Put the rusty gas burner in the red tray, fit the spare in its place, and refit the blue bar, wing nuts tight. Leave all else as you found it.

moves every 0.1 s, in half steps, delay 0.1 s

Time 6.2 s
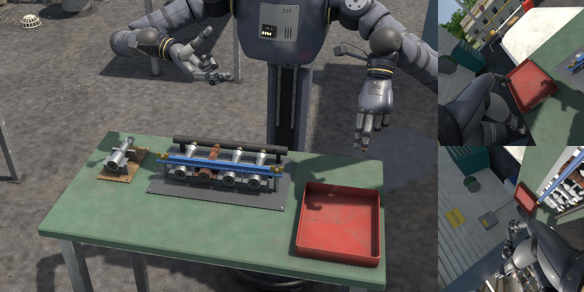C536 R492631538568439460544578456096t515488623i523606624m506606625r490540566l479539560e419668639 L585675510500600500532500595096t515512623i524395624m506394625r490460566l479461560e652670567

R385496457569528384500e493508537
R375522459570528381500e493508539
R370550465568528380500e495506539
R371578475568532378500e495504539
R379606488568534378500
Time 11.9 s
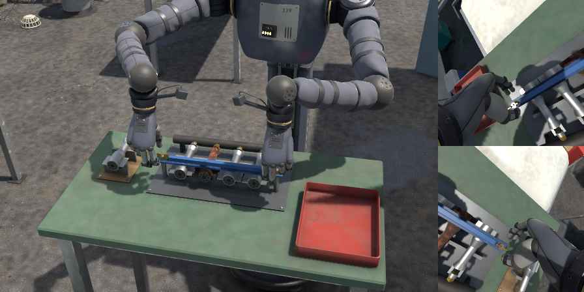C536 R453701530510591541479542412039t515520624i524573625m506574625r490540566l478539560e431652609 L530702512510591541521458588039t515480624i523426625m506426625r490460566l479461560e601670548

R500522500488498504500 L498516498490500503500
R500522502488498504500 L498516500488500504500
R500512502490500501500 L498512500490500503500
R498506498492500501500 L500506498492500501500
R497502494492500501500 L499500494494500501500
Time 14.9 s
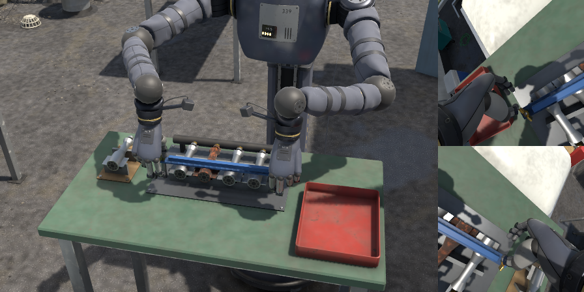C536 R458704523509591541479542412043t515516624i524573625m506574625r490540566l478539560e436653603 L535705504509591541521458588033t513474623i523426625m506426625r490460566l479461560e603669547

R502504516 L501502524t501516502
R498510516t500502500 L498508518t502506501
R498514516 L496510515t502495500
R496510513 L494508513t502491499
R489504512 L491502511
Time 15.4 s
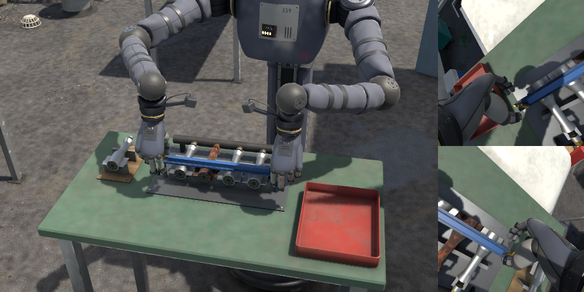C536 R458706527509591541479542412040t515519624i524573625m506574625r490540566l478539560e434654606 L535706509509591541522458588048t514488625i523426625m506426625r490460566l479461560e605671548

R487500510 L487498510
R483500510 L485498508
R481500507t496498500 L482498502
R480500503 L484498498
R479500497t494497500 L483496496
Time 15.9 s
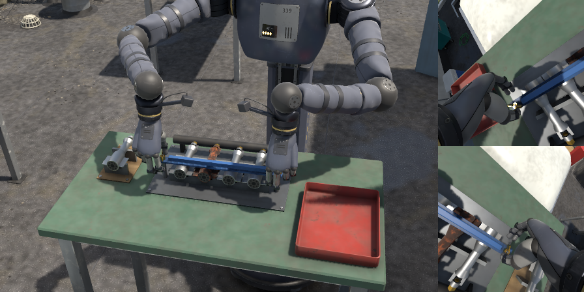C536 R456706529510591541479542412038t519521624i524573625m506574625r490540566l478539560e432654608 L532706511509591541522458588041t515481624i523426625m506426625r490460566l479461560e603671548

R479500493t493498500 L485494494t502498500
R483500490t492500500 L484494490
R484498486t493503499 L486494486t504495500
R490498483t495505499 L490496483
R496500482t497506499 L496500482t504493500
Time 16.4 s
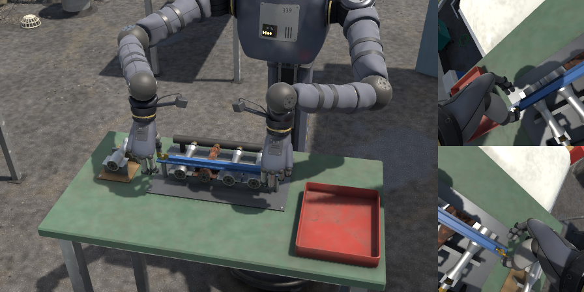C536 R452706528510591541479542412044t513515625i524573625m506574625r490540566l478539560e433654607 L529705509510591541522458588044t513485624i523426625m506426625r490460566l479461560e599670548

R500500486t499506499 L500502484t503491500
R501500490t500507500 L502502488t503490500
Rt502507500 Lt502489499
R501500496t503506500 Lt500490499
Rt504506500 Lt499491499
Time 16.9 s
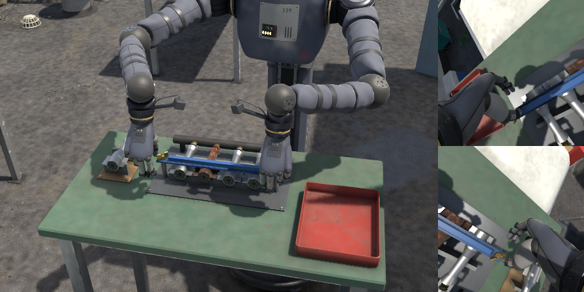C536 R452706525510591541479542412040t511519624i524573625m506574625r490540566l478539560e435654605 L528705507510591541522458588040t518481625i523426625m506426625r490460566l479461560e598669547

L502502498
Rt504505499 Lt497495499
Lt497497499
Rt504503499 Lt496498499
Rt504502500 Lt497499499
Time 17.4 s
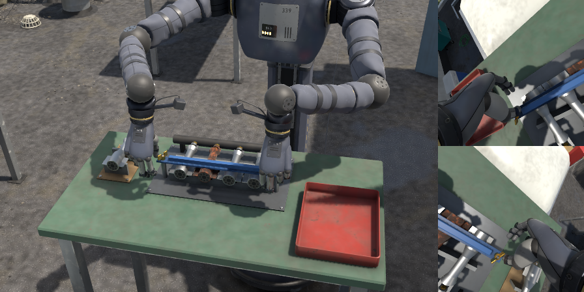C536 R452706525509591541479542412037t513522624i524573625m506574625r490540566l478539560e435654605 L528705506509591541522458588036t517477624i523426625m506426625r490460566l479461560e598669547

Lt496500499
Rt503501500
Rt503501500 Lt496500500
R505500493 L505500493t497501500
R508498487 L508500487t497501500
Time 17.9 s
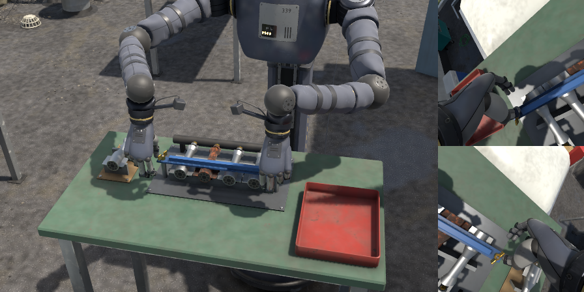C536 R452706525510591541479542412038t515521624i524573625m506574625r490540566l478539560e435654605 L528705506510591541521458588037t516478624i523426625m506426625r490460566l479461560e598669547

R514494486e511492488 L514498486t497501500
R518490487t504502500e509488491 L518496487t497501500
R519490493 L521496493t496500500
R522492499 L522494497
R521494505 L521496505t495501500
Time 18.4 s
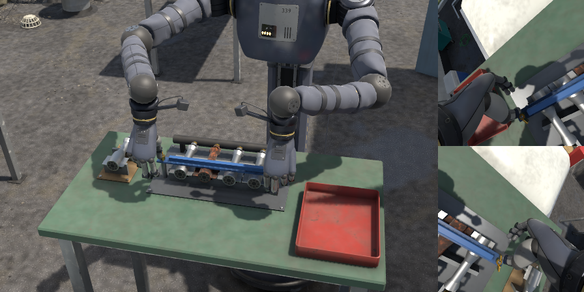C536 R455705522509591541479542412037t515522624i524573625m506574625r490540566l478539560e437652602 L532705504509591541521458588038t516479624i523426625m506426625r490460566l479461560e600668547

R519498507t504499501 L517500510
R514500512t504497501 L514502514t497503500
R510502517t503496501 L510502517t498504500
R505504520t501495500 L505504520t498504501
R501508520t501494500 L501506520t499505501
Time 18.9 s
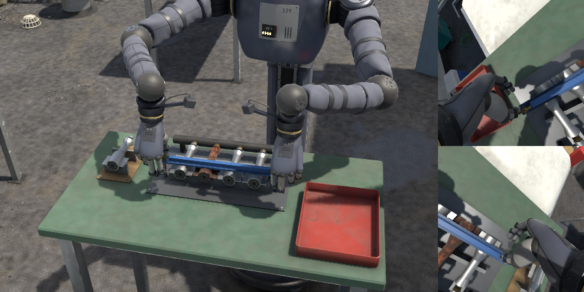C536 R459704525509591541480542412036t517523624i524573625m506574625r490540566l478539560e435653604 L535705506509591541521458588037t513478624i523426625m506426625r490460566l479461560e604670548

R497512519t500493500 L497508519t500505501
R492512517t499493501 L492508517t502505500
R486506516t497494501 L486504516
R482500513 L484498512t503504500
R481498509t496497500 L481496507t504503501
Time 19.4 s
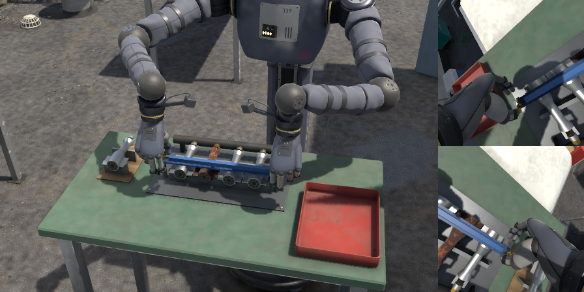C536 R457706528509591541479542412040t519519625i524573625m506574625r490540566l478539560e433654607 L534706510509591541522458588040t511481624i523426625m506426625r490460566l479461560e604672548

R478498505t495497500 L480496503t505503501
R478498499t494498500 L478494501t506502501
R479500493t493499500 L479494495t507500500
R480500489 L481494491t507498500
R484500486t494502499 L484496486
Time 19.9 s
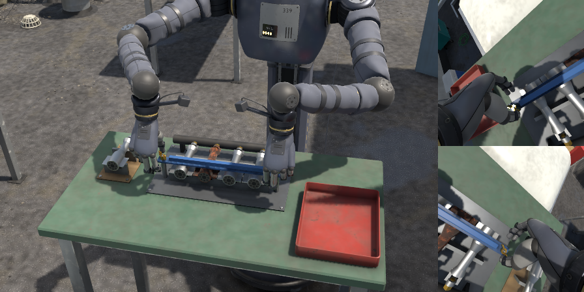C536 R454706528510591541479542412044t517515625i524573625m506574625r490540566l478539560e433654608 L530706510510591541522457588045t514486625i523426625m506426625r490460566l479461560e600671548

R490498483t495504499 L489498481t505495500
R493498481t496506499 L495498478t504493500
R499498480t498507499 L499498478t503492499
R505500481t500508499 L503498479t501491499
R510498483t501509499 L510498483t499491499
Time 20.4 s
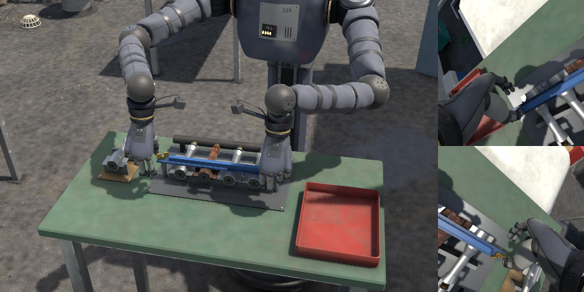C536 R452706525510591541479542412044t510515624i524573625m506574625r490540566l478539560e435653604 L529705506510591541522458588043t520484625i523426625m506426625r490460566l479461560e597669547

R514494486t503508499 L514498486t497492499
R517492490t504508500 L517496490t496494499
R519492493t505506500 L519494493t495496499
R520494499t506504500 L520496499t495498499
R521496505t506502500 L521500503t494500500
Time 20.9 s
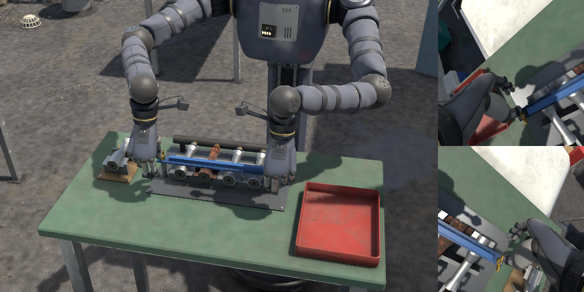C536 R455705522509591541479542412036t511523624i524573625m506574625r490540566l478539560e437653602 L532704504509591541522458588035t519476624i523426625m506426625r490460566l479461560e600669547

R517498510t506500500 L517502510t494501500
R516500512t507498501 L514500514t494503500
R512502516t506496501 L510500517t496505501
R507504519t505495501e486496514 L506502517t496506501
R501506520t502494501 L500506518t497507501
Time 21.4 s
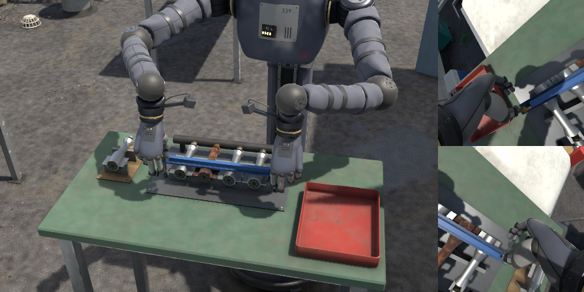C536 R459705525509591541479542412034t517525624i524573625m506574625r490540566l478539560e435653604 L535704506509591541521458588034t514475623i523426625m506426625r490460566l479461560e604670548

R497510519t501493501 L497508519t498508501
R492508517t499491501 L490506517t500507501e502500500
R486504516t498492501 L488502516t502506501
R484502512t497492501 L484498512t503505501
R479500509t495494501 L481498509t504505500
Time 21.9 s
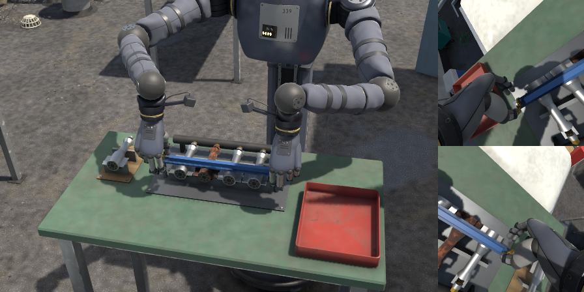C536 R457706528509591541479542412039t520520624i524573625m506574625r490540566l478539560e433653607 L534706510509591541521458588039t510480624i523426625m506426625r490460566l479461560e604671548

R478500505 L480498503t505505500
R478500499t493496500 L480496499t506503500
R479498495 L479496495t507502500
R483498490t492500499 L481496491t508499500
R486500486t493503499 L484496486t508497500
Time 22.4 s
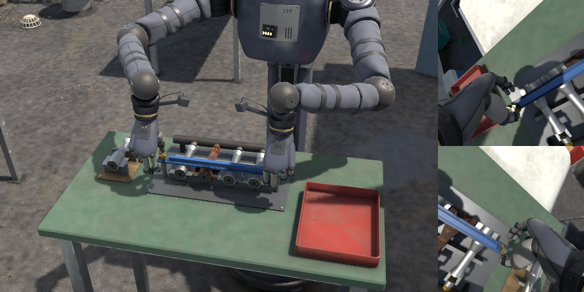C536 R453706528509591541479542412046t517513625i524573625m506574625r490540566l478539560e432653608 L530706510510591541522458588046t512487624i523426625m506426625r490460566l479461560e600670548

R489500481t495505499 L489498481t506494500
R495500480t497507499 L495498478t504493500
R502500482t499508499 L501500480t502491500
R508500483t500508499 L507500481t501491500
R510496484t502508499 L510498483t499491500
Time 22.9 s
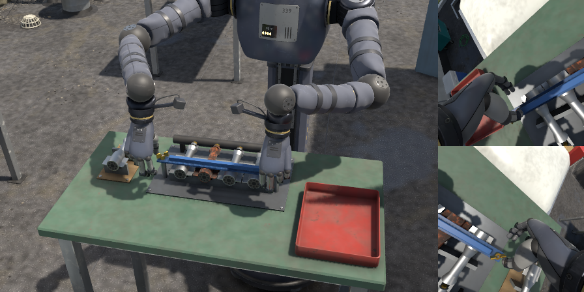C536 R452706525510591541479542412044t511515624i524573625m506574625r490540566l478539560e435653604 L529705506510591541522458588044t520485625i523426625m506426625r490460566l479461560e598669547

R514494486t503508499 L514496486t497492499
R517494490t504508500 L519494489t496493499
R520494495t505506500 L520494495t495495499
R520494501 L518496500t494497499
R519498503t506502500 L515500504t494500500
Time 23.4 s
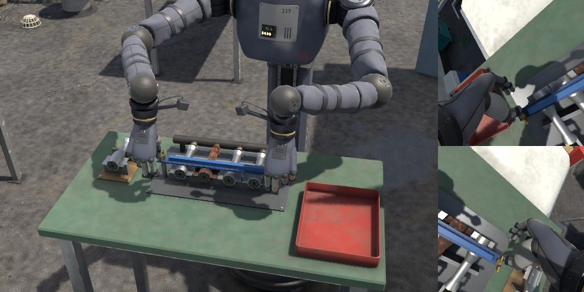C536 R455705522509591541479542412036t512523624i524573625m506574625r490540566l478539560e437652602 L532704504509591541522458588035t519476624i523426625m506426625r490460566l479461560e600668547

R513500504 L513500504t494502500
R509500505t506499501 Lt494503500
Rt506497501 L504502501t495504500
Rt505496501 Lt496505500
Rt504495501 Lt497506501
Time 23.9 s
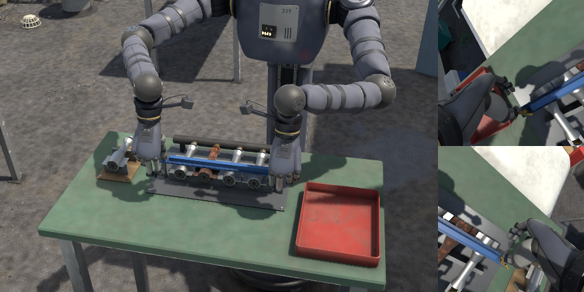C536 R457704523509591541479542412034t515525624i524573625m506574625r490540566l478539560e437652603 L534704504509591541521458588035t514476624i523426625m506426625r490460566l479461560e602669547

Rt503494501 Lt498506501
Lt499506501
Rt502494500
Rt501495500 Lt501505500
Rt500495500
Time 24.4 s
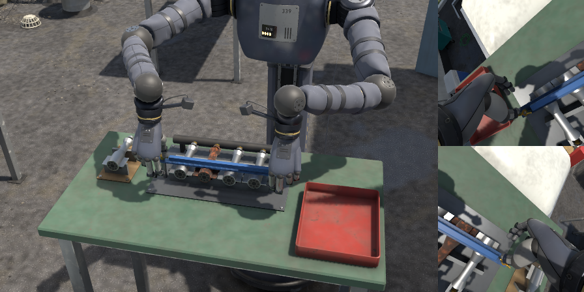C536 R457704523509591541479542412038t518521624i524573625m506574625r490540566l478539560e437652603 L534704504510591541522458588038t513479624i523426625m506426625r490460566l479461560e602669547

Lt501505500
Rt499495500 Lt501505500
L503498504t502505501
R505498507t498495500 L505498509t502505501
R508498515t498496501 L508498515
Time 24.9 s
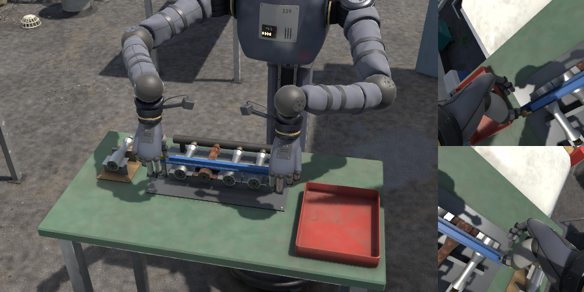C536 R457704523509591541479542412039t517519624i524573625m506574625r490540566l478539560e437653603 L534704504510591541522458588039t514480624i523426625m506426625r490460566l479461560e603669547

R507500519t498496501 L507500519
R503502520 L505502522
R499508520t499494501 L501506520t500506500
R497510519 L494506517
R490506516 L490504516
